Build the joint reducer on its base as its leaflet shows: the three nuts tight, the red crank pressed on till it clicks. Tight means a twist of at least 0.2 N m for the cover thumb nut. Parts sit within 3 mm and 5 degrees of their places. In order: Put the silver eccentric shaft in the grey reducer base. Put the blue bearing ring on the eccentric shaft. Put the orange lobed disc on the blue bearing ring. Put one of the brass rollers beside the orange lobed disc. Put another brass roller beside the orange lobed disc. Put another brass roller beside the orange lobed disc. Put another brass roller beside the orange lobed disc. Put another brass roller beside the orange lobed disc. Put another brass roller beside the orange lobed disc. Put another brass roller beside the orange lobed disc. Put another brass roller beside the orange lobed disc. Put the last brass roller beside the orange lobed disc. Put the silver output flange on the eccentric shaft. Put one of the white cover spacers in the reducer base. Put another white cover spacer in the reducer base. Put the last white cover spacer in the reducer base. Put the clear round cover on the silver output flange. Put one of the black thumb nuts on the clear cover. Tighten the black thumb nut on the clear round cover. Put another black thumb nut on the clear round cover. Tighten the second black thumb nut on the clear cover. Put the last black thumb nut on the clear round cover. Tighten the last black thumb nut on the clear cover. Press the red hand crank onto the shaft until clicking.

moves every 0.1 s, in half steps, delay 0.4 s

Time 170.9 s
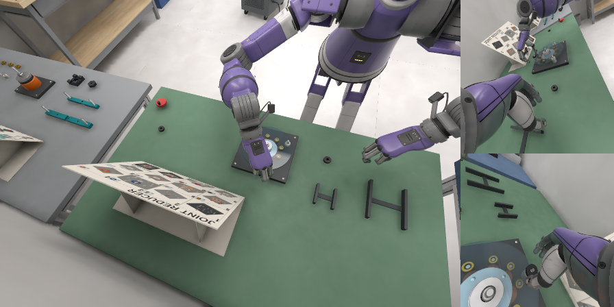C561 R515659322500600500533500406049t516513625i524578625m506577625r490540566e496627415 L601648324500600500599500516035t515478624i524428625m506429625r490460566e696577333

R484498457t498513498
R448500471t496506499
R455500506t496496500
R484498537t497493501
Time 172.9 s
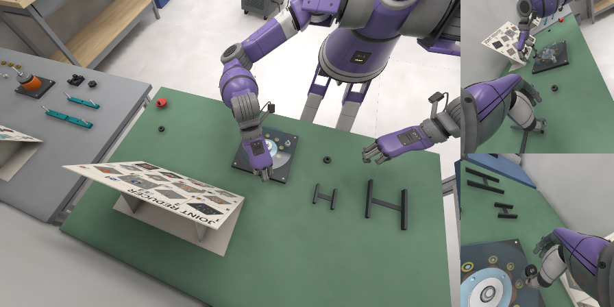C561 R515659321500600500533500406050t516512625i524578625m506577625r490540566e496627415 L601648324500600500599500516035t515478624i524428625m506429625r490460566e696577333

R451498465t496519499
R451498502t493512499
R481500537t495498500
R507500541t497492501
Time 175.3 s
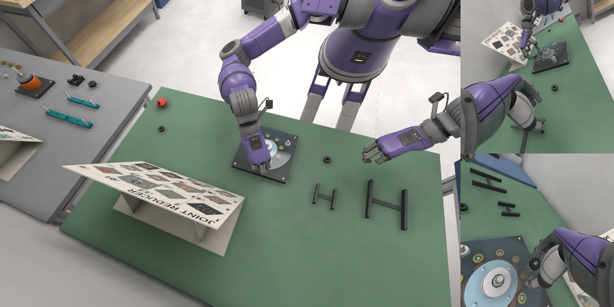C561 R514659326500600500533500406039t515510625i524565626m507564626r490540566e495626420 L601648324500600500599500516035t515478624i524428625m506429625r490460566e696577333

Rt502528491i497483494m499485493r500500497
Rt503525491i496479493m499482493r500500497
hold
Rr500500497
R497500503500508500500i497479492r500501497
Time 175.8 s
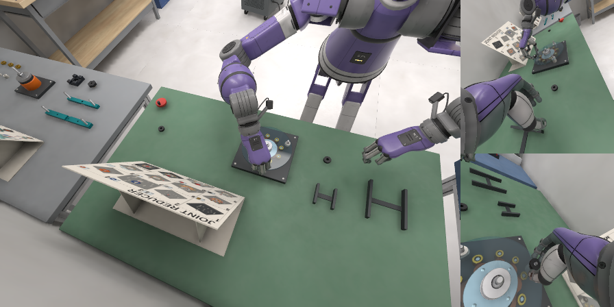C561 R514659325500600500533500406018t516529623i524562625m506561624r490540563e495626419 L601648324500600500599500516035t515478624i524428625m506429625r490460566e696577333

R496500505500516500500
R496500505502530501500
R496502505502542501500t504526490r500501498
R496502505502546501500
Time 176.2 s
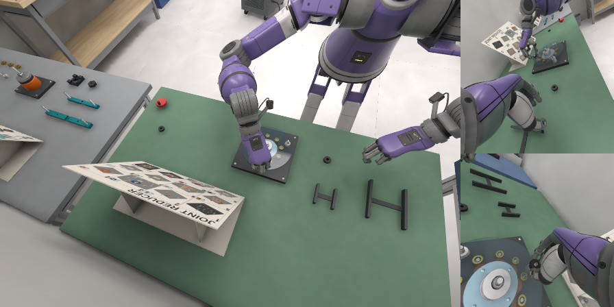C561 R514659325500600500534500406016t515529623i523561626m504558625r490540560e495626419 L601648324500600500599500516035t515478624i524428625m506429625r490460566e696577333

R496500505500548500500
R496502505500550500500t507526490r500501499
R496502505502548501500e508508491
R498500506502532501500
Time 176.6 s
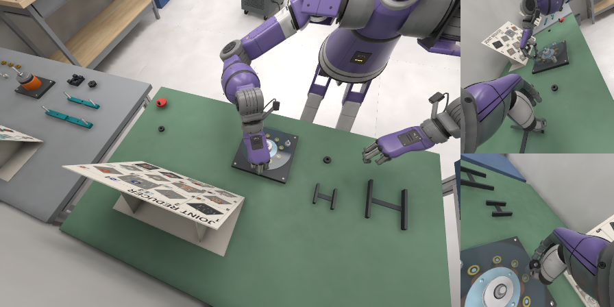C561 R514659325500600500514500401016t513529623i522560626m504558625r490541558e495627420 L601648324500600500599500516035t515478624i524428625m506429625r490460566e696577333

R498500506502514501500
hold
hold
R499502504503522500500t510526490m501483491
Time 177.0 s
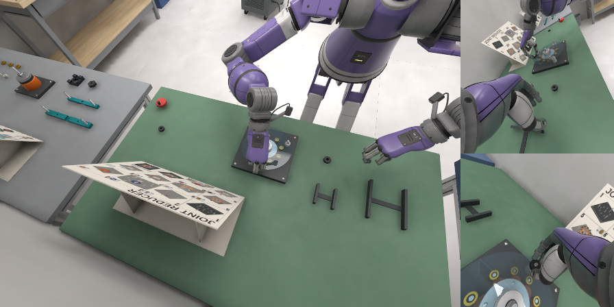C561 R514659325500600499481499402016t511529623i522560626m504559625r490543556e497629419 L601648324500600500599500516035t515478624i524428625m506429625r490460566e696577333

R499502504503540500500
R499500504500550500500
R502500504500548500500m503486493
R502500504500550500500
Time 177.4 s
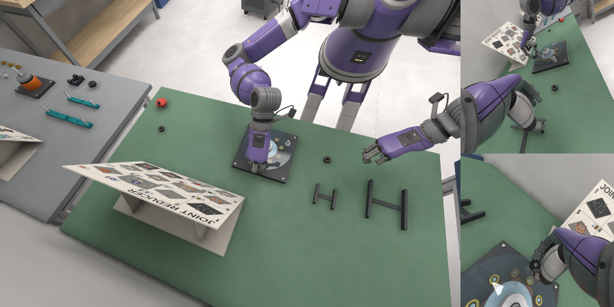C561 R514659325500600499476499403016t511529623i522560626m504559625r490543556e497630419 L601648324500600500599500516035t515478624i524428625m506429625r490460566e696576333

R503500503502546501500
R504500501503530500500t513525490i497479491
hold
R508500499
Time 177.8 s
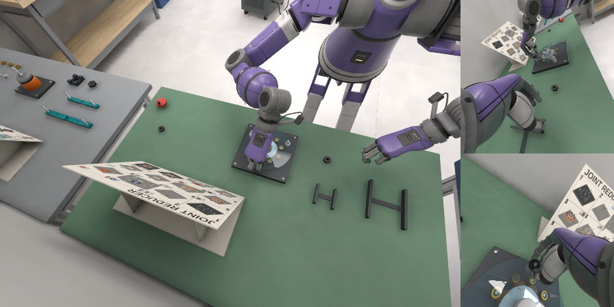C561 R514659325500600499451499413013t510530622i522560626m502555624r490543556e500633415 L601648324500600500599500516035t515478624i524428625m506429625r490460566e696576333

R508500499500500500500t513525490i500478491m499489494
R510500498500502500500
R510500498500516500500
R514500493498528499500t512525490i493477490m501499500
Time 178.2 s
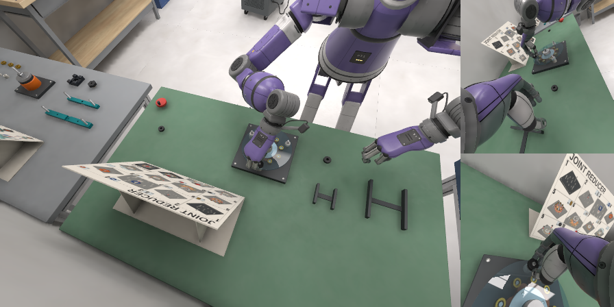C561 R513659326500600500430500429013t510530622i520561626m506555624r490543556e503635410 L601648324500600500599500516035t515478624i524428625m506429625r490460566e695576333

R515500492500536497500i492476489m501506504
R515500492500536497500
R515500489498536499500t507523491i491483492m500497498
R513500488498534499500i497480491e521502463
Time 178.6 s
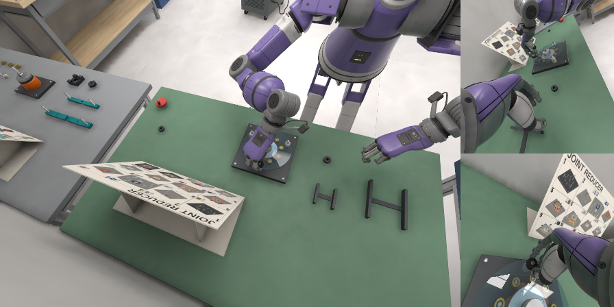C561 R512659327499600500426499432007t513531622i528560626m505545619r490543556e504636409 L601648324500600500599500516035t515478624i524428625m506429625r490460566e696576333

R513500488498520499500
Rt510525490i494474491m499489496
R513500488498500499500
hold
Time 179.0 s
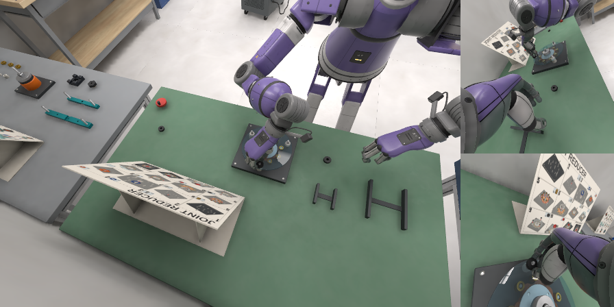C561 R512659327499600500411500455008t510532622i523561626m505548620r490543556e509638403 L601648324500600500599500516035t515478624i524428625m506429625r490460566e696576333

R516504487498496499500t509516495i494477492m498488495
R516504490498484499500t509508499i496483494m499497498r500499502
R515504492500470497500t507491504i499501498m501513502r500499505
R515506492498466496500t506479505i500512497m501523502r500496507
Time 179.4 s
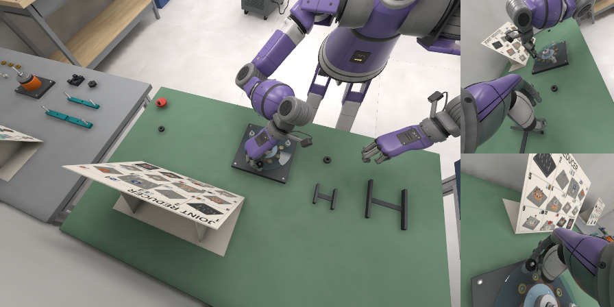C561 R512659327499600500407499464000t508543618i525558627m506547622r490543556e510638401 L601647324500600500599500516035t515478624i524428625m506429625r490460566e696576333

R514504493497468497500t507476506i500514499m500517501r500498507
R511504496498476499500t509474506i500515498m500516501r500499506
R506508500501484498500t511484504i500500499m499502500
R498500499500490500500t503495500i499500499m500504500
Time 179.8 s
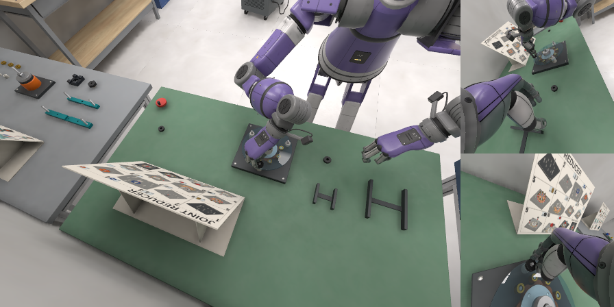C561 R512658327499600501411499455000t508543619i525559628m506550624r490542558e508637403 L601648324500600500599500516035t515478624i524428625m506429625r490460566e696576333

R500500500500488500500t500502500
R500500500500462500500t497503500
R500500500500434500500t498503500
R499500502498420499500
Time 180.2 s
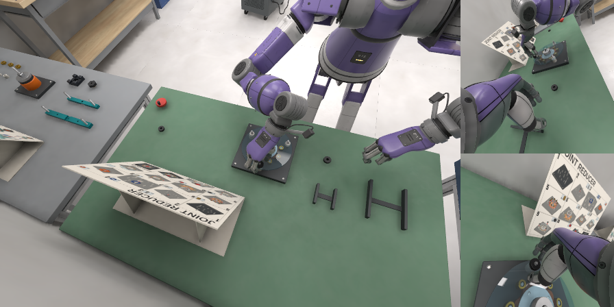C561 R514659326500600500420500440038t515520625i524574625m506570625r490540565e506637406 L601648324500600500599500516035t515478624i524428625m506429625r490460566e696577333

R499500502498416499500
R499500502500416500500
R498498499501416498500
R498498499500416497500
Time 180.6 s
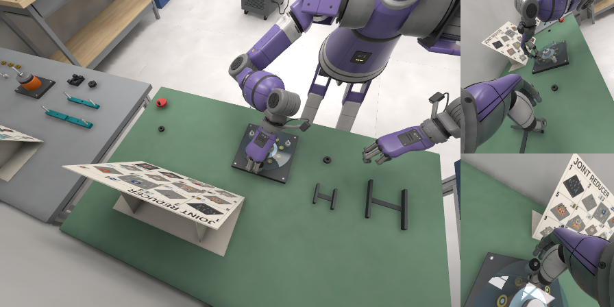C561 R514659326499600501439500421037t515520625i524572625m506572625r490540566e502634412 L601648324500600500599500516035t515478624i524428625m506429625r490460566e696576333

R498498499497422497500t500503500i500499501m500498500
R498500499498450499500t500505499i500499500
R498502499t501514497i499495499m500494498r500500497
Rt500504500i500496500m500496500r500501500
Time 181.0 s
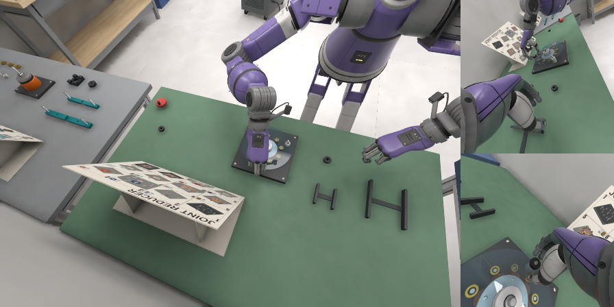C561 R514659326499600501497501400036t515521625i524572625m506572625r490540566e496628420 L601648324500600500599500516035t515478624i524428625m506429625r490460566e696576333

R500500500500500500500t500502501m500496501r500500501
R500500500t500495501i501497501m500497501
Rt500496500i500495500m500495500
Ri500494500m500494500
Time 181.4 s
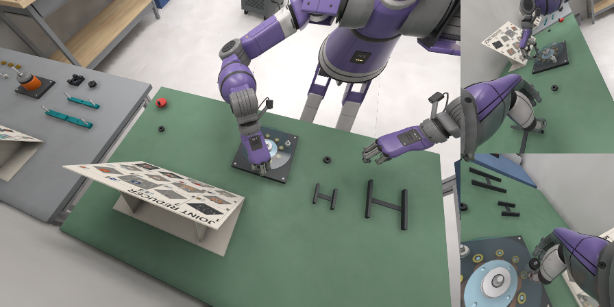C561 R514659326500600500533500406031t515525624i524571625m506571625r490540566e495625419 L601648324500600500599500516035t515478624i524428625m506429625r490460566e696576333

Ri500494500m500495500
Rt500507499i500497499m500497499r500500499
Rt502521495i498491497m499492496r500500497
Rt503532489i497486494m499486493
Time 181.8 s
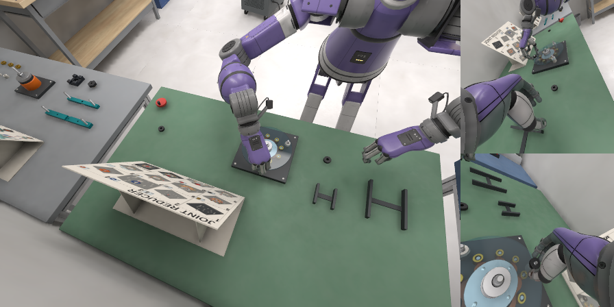C561 R514659326500600500533500406025t515526624i524566626m506565625r490540567e495625419 L601648324500600500599500516035t515478624i524428625m506429625r490460566e696576333

Rt503531487i497484494m499484492r500500497
Rt503531487i498482493m499482491r500500497
Rr500500497
R499500502500508500500r500500497
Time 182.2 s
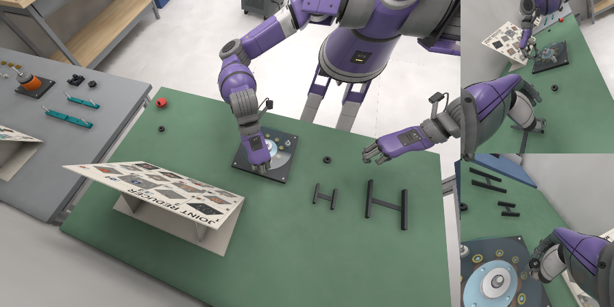C561 R514659326500600500533500406018t515529624i523563625m506562625r490540565e495626419 L601648324500600500599500516035t515478624i524428625m506429625r490460566e696576333

R500500500498516499500r500500497
R502500501500530500500t501530487i496482493m501485493
R502500501500540500500m501486493r500501497
R502500501500546500500
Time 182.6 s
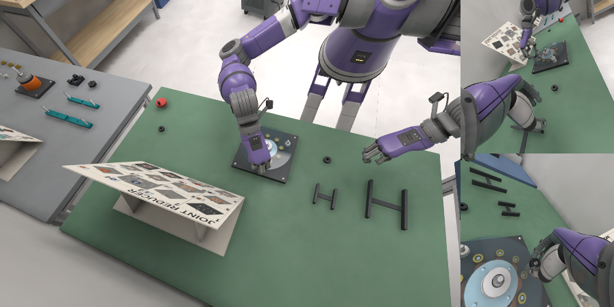C561 R514659326500600500532500405016t516531624i525562625m504561625r490540561e495626420 L601648324500600500599500516035t515478624i524428625m506429625r490460566e696576333

R500500500500548500500
R500500500500548500500t507530487m500484492r500501499
R498500499500544500500e508508488
R497500500500528500500
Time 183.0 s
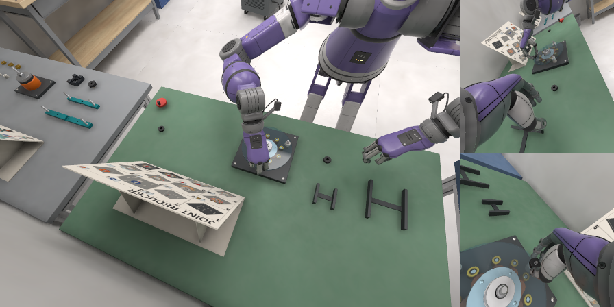C561 R514659326500600500513500401015t514531623i525562625m505560625r490540558e495626421 L601648324500600500599500516035t515478624i524428625m506429625r490460566e696576333

Rt513530487m500483492r500501499
hold
R494498500502502501500t515530487m501482492
hold
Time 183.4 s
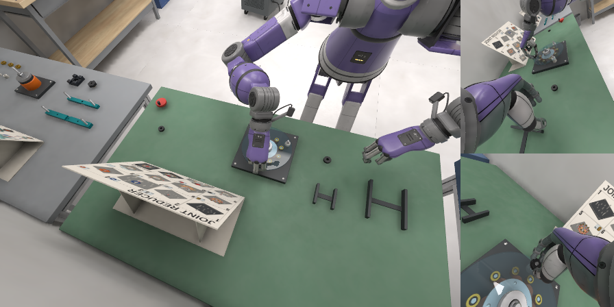C561 R514659326500600500477500403013t507532623i525559624m505562625r490542556e497629420 L601648324500600500599500516035t515478624i524428625m506429625r490460566e696576333

Rt516530487i495485493
R497500500500504500500
R499500502500518500500t516531486i494484493m497482491
R502500501501534498500
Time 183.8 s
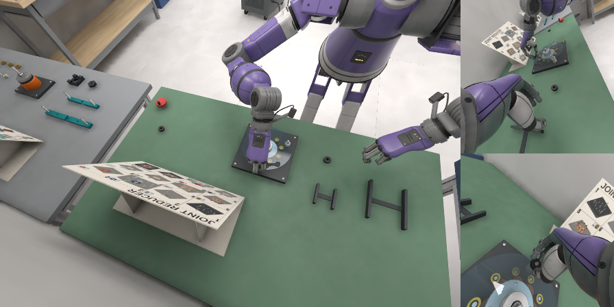C561 R514659326500600500475500403013t508532623i526559624m505562625r490543556e497629419 L601648324500600500599500516035t515478624i524428625m506429625r490460566e696576333

R504500501501542498500
R504500501500546500500t515531486m498485493
R507500501500544500500i498479492m499490495
R508498499500542500500
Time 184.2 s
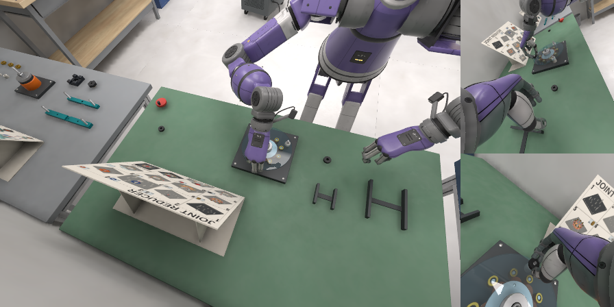C561 R513659326500600500467500406014t511532623i523562625m508560625r490543555e497630419 L601648324500600500599500516035t515478624i524428625m506429625r490460566e695576333

R511498494500526500500i498478491m501500500
Ri497476489m501505503
hold
Rt515528487i497476490
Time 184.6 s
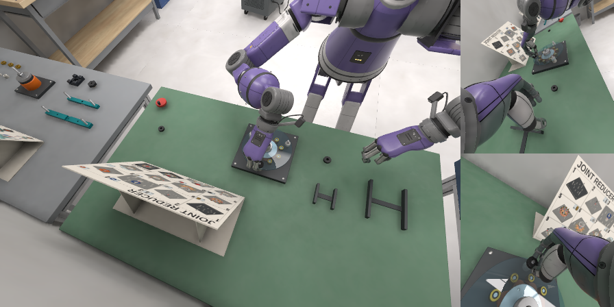C561 R512659327500600500438500422006t512535622i523563625m505549620r490543555e501633414 L601648324500600500599500516035t515478624i524428625m506429625r490460566e695576333

R513498491500494497500t512521491i494482493m500501501 L504502495
R516498490500482497500t504508498i496494498m500498499 L517508486500498500500
R515498492500468497500t499500500i499501500 L532518475500494500500
R512498492500464497500t500499500i500501500m500499499 L546526463500490500500
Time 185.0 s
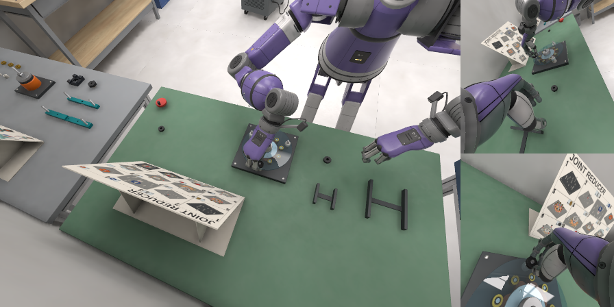C561 R512659327499600500431499427006t512535622i527562625m506551621r490543555e502634412 L601648324500600500599500516035t515478624i524428625m506429625r490460566e695576333

R514498493498466499500i500501500m500501499 L558532455500488500500e544534525
R512496495498474499500t501499499i500502499m500502499e488488511 L564536450500488500500
R512492495500482497500t501496500i500505500m500509501r500499502 L568536445500488500500
R510474495t503488501i500510500m501520503r500499505 L563534449500488500500
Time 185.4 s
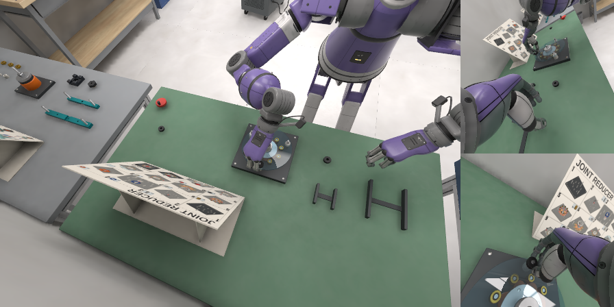C561 R512659327499600500439500421009t511533623i526563625m506552622r490543555e501634413 L604649322500600500598500518035t515478624i524428625m506429625r490460566e698578335

R500462500500492500500t503495501i498503500m501516503r500499505 L555532458500490500500
R468468512500482500500t503494501i498504500m501515503r500499505 L542522467500492500500
R437484527501470498500i498499500m500504502r500499505 L528514477500494500500
R413502539501462498500m500501501r500499505 L513508488
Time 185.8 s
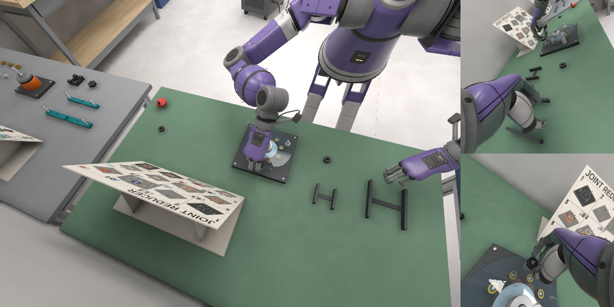C561 R513658326500600500454500411018t511530623i526568625m506557622r490542557e499631416 L619657310500600500596500528035t515478624i524428625m506429625r490460566e706584340

R404514541500458500500
R400520543498456499500
R398522544498456499500
R398522544500456500500
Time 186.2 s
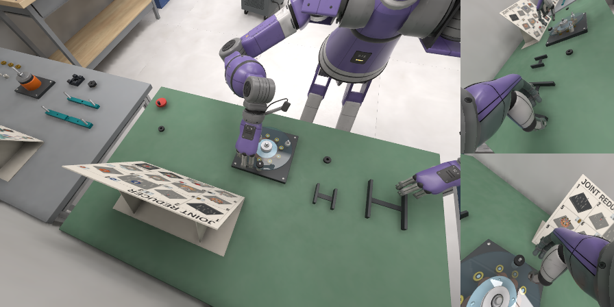C561 R504653330500600501469501405036t515522624i524573626m507574625r490541563e495626421 L627662304500600500594500533035t515478624i524428625m506429625r490460566e710587344

R401522541499458502500
R415520534499462502500
R426518531500466500500
R445516524500474500500
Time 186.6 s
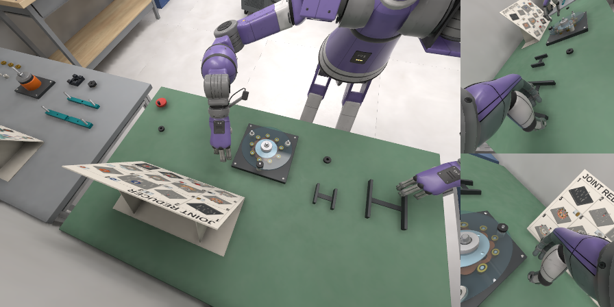C561 R483657339500600500501500400035t515522624i524572626m507572625r490540566e490617435 L627662303500600500594500533035t515478624i524428625m506429625r490460566e710587344

R462512517502482501500
R478506510502490501500
hold
hold
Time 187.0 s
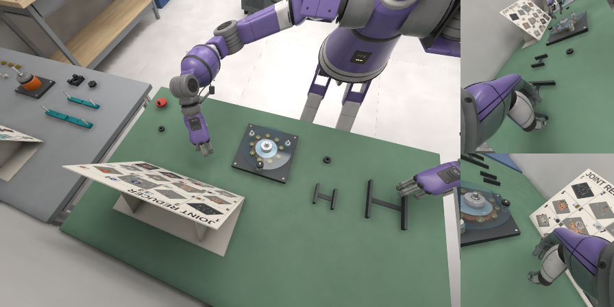C561 R466661346501600500527499404035t515522624i524572626m507572625r490540566e490617434 L627662303500600500594500533035t515478624i524428625m506429625r490460566e710587344

hold
B500499500
B499495500
B498490500
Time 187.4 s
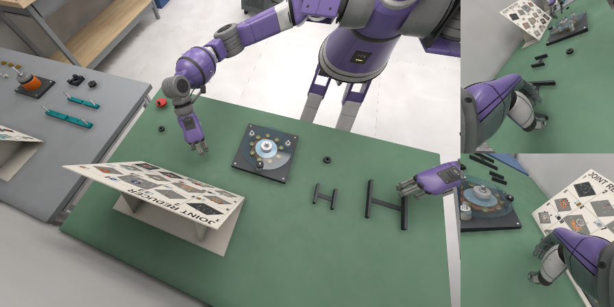C561 R462662348501600500533500406035t515522624i524572626m507572625r490540566e490617431 L627662303500600500594500533035t515478624i524428625m506429625r490460566e710587344

B497485500
B497480500
B496475500
B496471500
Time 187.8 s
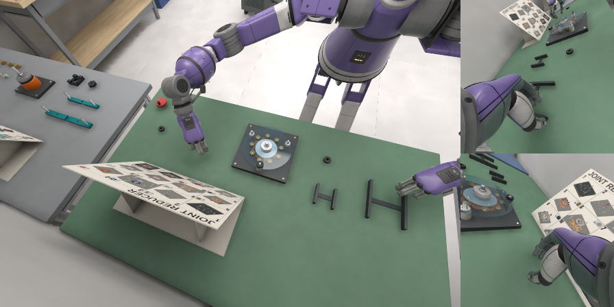C561 R461662348500600500533500405035t515522624i524572626m507572625r490540566e489617431 L626662304500600500594500533035t515478624i524428625m506429625r490460566e710587344

B495468500
B494466500
B494464500
B494463500
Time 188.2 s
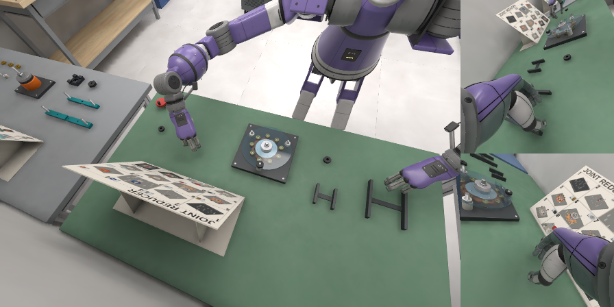C561 R453662353500600500533500405035t515522624i524572626m507572625r490540566e482617436 L618662309500600500594500533035t515478624i524428625m506429625r490460566e703587348

B494462500
B494463500
B494464500
B494466500
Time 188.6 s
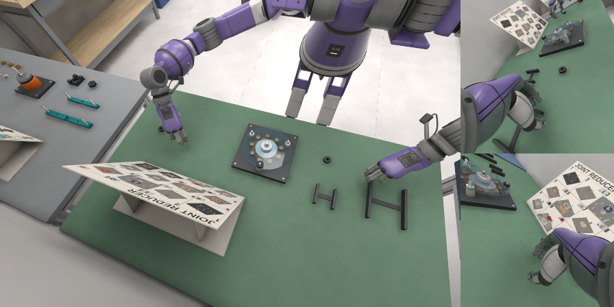C561 R440662361500600500533500405035t515522624i524572626m507572625r490540566e470617443 L605662316500600500594500533035t515478624i524428625m506429625r490460566e690587355

B495469500
B495472500
B496475500
B497480500
